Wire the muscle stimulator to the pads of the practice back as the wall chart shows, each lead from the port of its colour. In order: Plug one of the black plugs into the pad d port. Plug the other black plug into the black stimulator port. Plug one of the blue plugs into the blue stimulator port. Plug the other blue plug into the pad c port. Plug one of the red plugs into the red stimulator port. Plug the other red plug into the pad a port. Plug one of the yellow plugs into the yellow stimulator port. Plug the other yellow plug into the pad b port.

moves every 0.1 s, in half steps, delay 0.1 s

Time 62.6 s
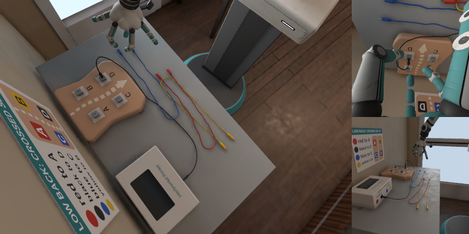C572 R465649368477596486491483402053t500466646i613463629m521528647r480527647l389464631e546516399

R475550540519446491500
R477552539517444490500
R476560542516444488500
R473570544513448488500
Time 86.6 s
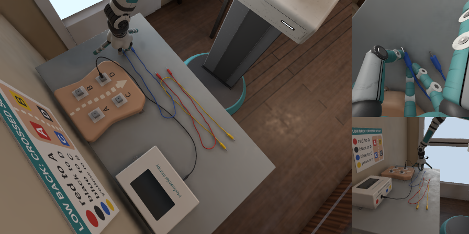C572 R453696392490599513562517423017t500467647i612463630m505506648r494506647l388464630e519553398

R501502502482500486500t500502499
R501500502487500492500t500503498m498498498
hold
Rt500499500
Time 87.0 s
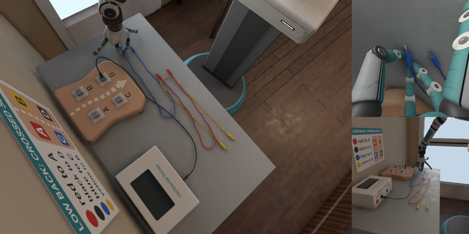C572 R453697392500600500562500422016t500469646i612463630m506505648r494506647l388464630e517555403

Rt500498501
Rt500498502
Rm497499499
hold
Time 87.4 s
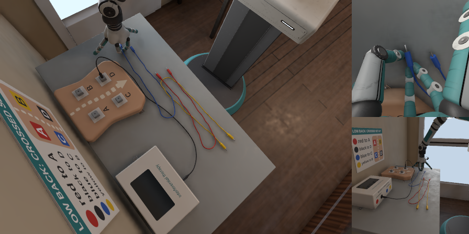C572 R453697392500600499562499422017t500468646i612463630m506505647r493506647l388464630e517555403

hold
hold
Rt500492500
Rt500489500
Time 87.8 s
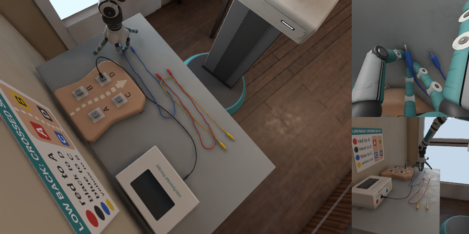C572 R453697392500600499562499422017t500468647i612463630m506505647r493506647l388464630e517555403

hold
hold
hold
hold
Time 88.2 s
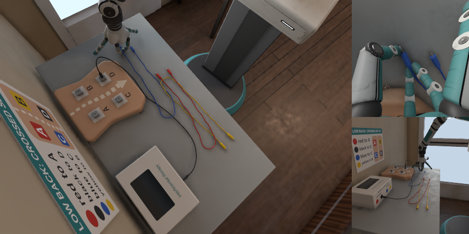C572 R453697392500600499562499422024t500457647i612463630m506505647r493506647l388464630e517555403

hold
hold
hold
hold
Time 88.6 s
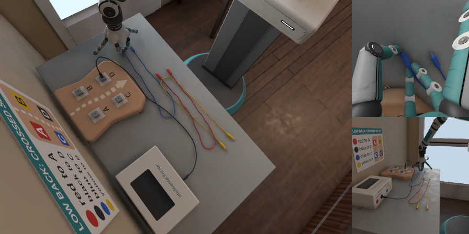C572 R453697392500600499562499422024t500457647i612463630m506505647r493506647l388464630e517555403

hold
R498498504500498500500
R496498508
R496498508
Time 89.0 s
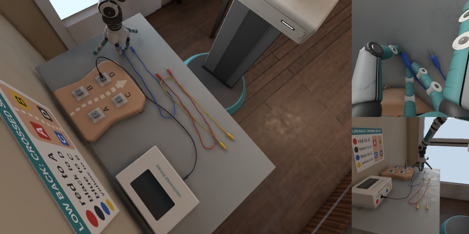C572 R453697393500600499563499422024t500457647i612463630m506505647r493506647l388464630e517555404

R497498507503500500500
R501498504513500508500
R504496499523500518500
R505494494526500523500
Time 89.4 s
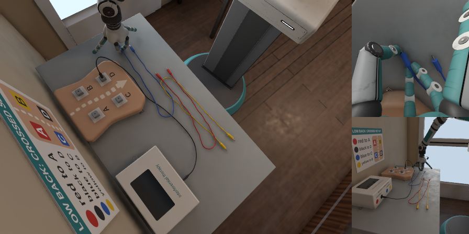C572 R452697394498600503563504422024t500457647i612463630m506505647r493506647l388464630e517555403

R504494495526500523500
R505496496525500521500
R505496496525500521500
R503498498527500520500
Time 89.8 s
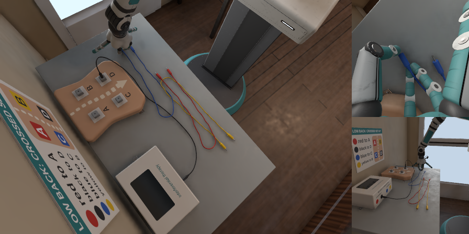C572 R452696394482596522560529426023t500457647i612463630m505504647r494506647l388464630e520553395

R503498498527500520500
R503498498526500523500
R503498498526500523500r502499499
R502500499525500521500
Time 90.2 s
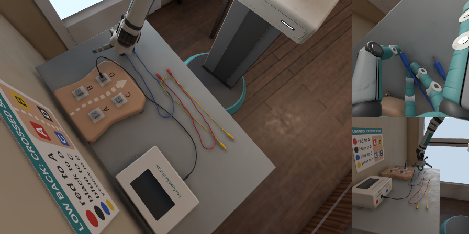C572 R452696394468586540554551434023t500457647i612463630m505504647r494506647l388464630e521555387

R502498499524500520500
R503498500515500514500
hold
hold
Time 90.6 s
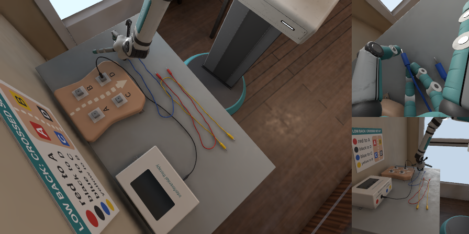C572 R452695394457573553546568443023t500457647i612463630m505504647r494506647l388464630e522559381

hold
hold
hold
Rt500507499
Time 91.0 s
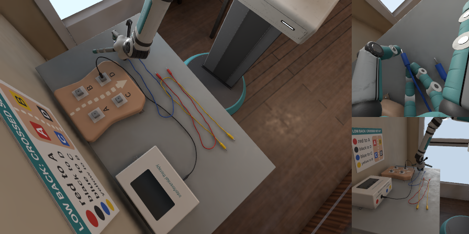C572 R452695394457573553546568443023t500457647i612463630m505504647r494506647l388464630e522560381

Rt500513502
Rt500513502
Rt500514501
Rt500514498
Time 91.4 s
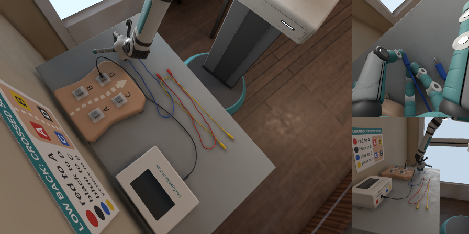C572 R452695394457573553546568443015t500469649i612463630m505504647r494506647l388464630e522560381

Rt500511498
hold
hold
Rt500503499
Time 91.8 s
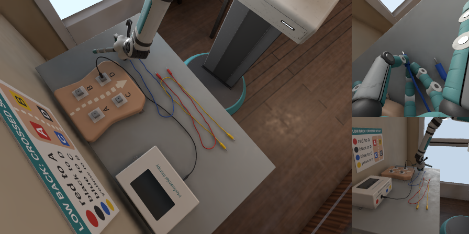C572 R452695394457573553546568443007t500481647i612463630m505504647r493507647l388464630e522560381

Rt500503499
Rt500504498
hold
Rt500502498
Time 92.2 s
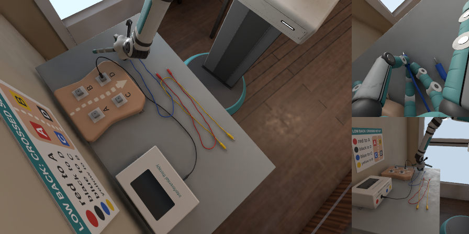C572 R452695394457573553546568443006t500483646i612463630m505504647r494507648l388464630e522560381

Rt500500499
Rt500499499r503497498
Rt500498500
Rt500498501
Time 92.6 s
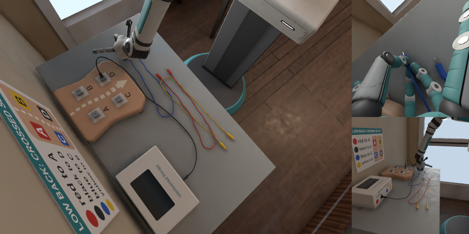C572 R452695394457573553546568443006t500483645i612463630m505504647r493507648l388464630e522560381

Rt500498502
Rt500499502
hold
Rt500503500m501505500r500502499l499499499
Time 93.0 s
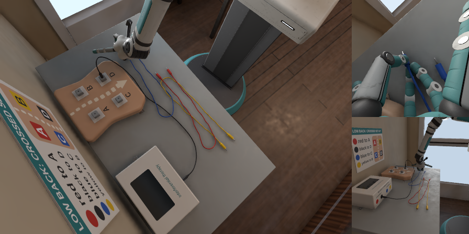C572 R452695394457573553546568443008t500481647i612463630m506504647r493507647l388464630e522560381

R501496502t500506500
R501494502t500506499m501505500
R503494500t500502499m498501500r502499499
R503492500t500502498i499501501m496497498r504495497l501500501
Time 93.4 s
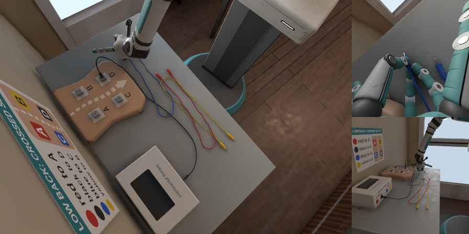C572 R452695394457573553546568443009t500486647i612463630m507508646r492510647l388463629e523559381

R500490500t500503497i494502505m495495497r505493496l504502504
R501488502t500504497l507502506
R501486502t500504498i494502505m497497498r504495497l507503506
R501484502t500503499i494502505m499499500r503496498l506502505
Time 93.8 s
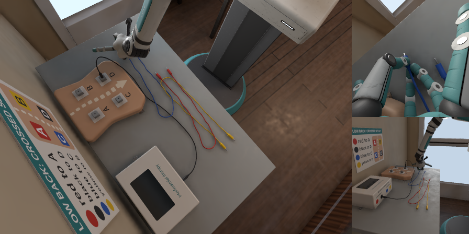C572 R452693394457573553546568443005t500485646i607465634m505505645r494508647l392465634e523558381

R501484502t500502499i494502505r502497498l504501503
R503484500i494502504l503501502
R503484500i497501502r502496498l501500500
R500488500l501500500
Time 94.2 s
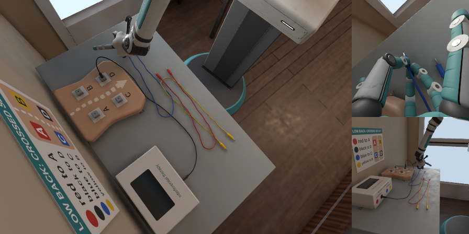C572 R452690394457573553546568443005t500485646i601467639m505505646r494508647l398467638e524555382

Ri499500500m499499499l502501501
R501498502
hold
hold
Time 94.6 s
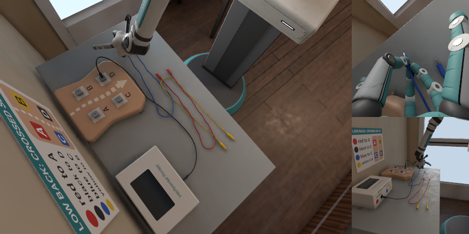C572 R452689394457573553546568443005t500485646i599468639m505505646r494508647l399467638e524554382

R510488497
R523480491
R541478482
R560480474
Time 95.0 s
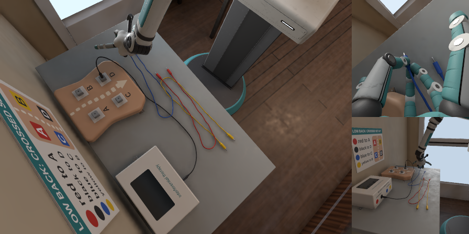C572 R455687392457573553546568443005t500485646i599468639m505505646r494508647l399467639e525552381

R577482464
R590486454m499498499r501495497l501500501
R593488445i499500501r502495497l502501502
R592490436t500503499i498501502r502494497l503501502
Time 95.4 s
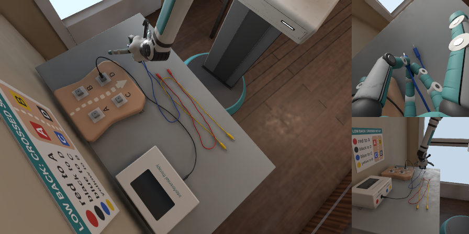C572 R472683384456573553546569444005t500485646i599468639m505504646r493507647l400467639e533545374

R589492428t500504498i497501502l504501502
R584492425i496501502
R581494421500492500500i496501502l503501502
R579496418502482503500l503501502
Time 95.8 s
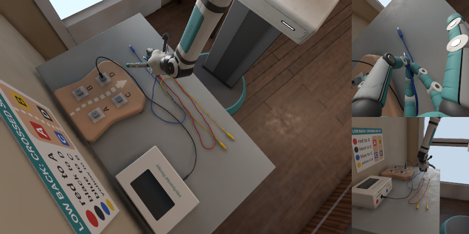C572 R491682368456573553546569444005t500485646i595469642m505504645r493507647l404469641e544541363

R575498419501468509500m498499499r504497498l502501501
R571498421501458512500i502500499m498500499r504498498l499500499
R567498422502452513500t500503499i503499498l497499498
R560500419502452513500i504499498l496498498
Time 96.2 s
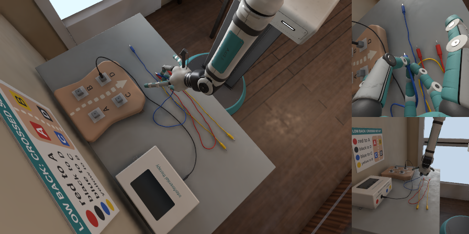C572 R509681347435567537555574462005t500485646i595469642m505504646r494508647l405469642e563541348

R555502416502452513500t500503499l497499498
R551502414502452513500
R547504412502450513500t500504498m497498499r503496498
R541506411502450513500i499500501r503495497l501500501
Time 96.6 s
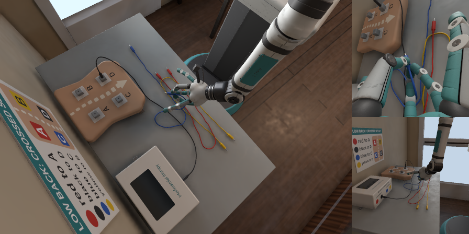C572 R519681329421560515557580481005t500485646i598468640m505505646r495508647l402468640e574544342

R535506408502452513500t500505497i497501502m497498498l503501502
R527508408502452513500i496501502m497498498
R521508406502450513500i498501501l503501502
R517510404502450513500t500502501i516495488m501505501r499503500l485495489
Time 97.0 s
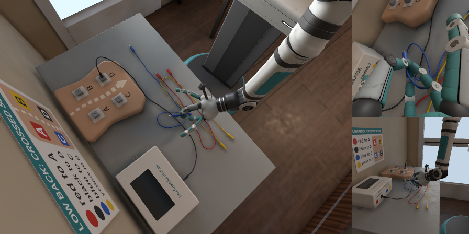C572 R526683308415551486551586504000t500489644i595469642m504502645r494506646l404469642e583550337

R512510407501452514500i515495489
R506506444500470510500t500501501m501506502
R500500483t500499502i507498494l493498494
R498498501m501503501
